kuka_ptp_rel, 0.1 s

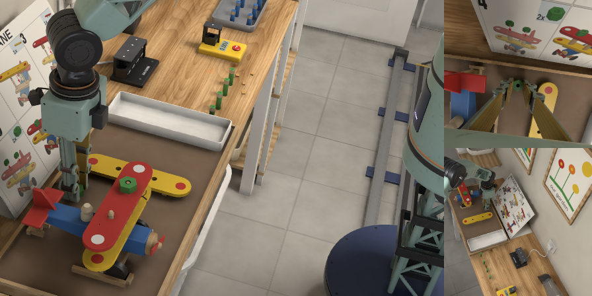R joints -36 63 73 0 44 37, 807 559 50, 0 0 -100, -1 -100 0, 28. Torso joints 210. Camera 352 1591 1076, 13 -77 -63, -96 -25 12

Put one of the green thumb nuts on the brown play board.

GRIP(45.7)
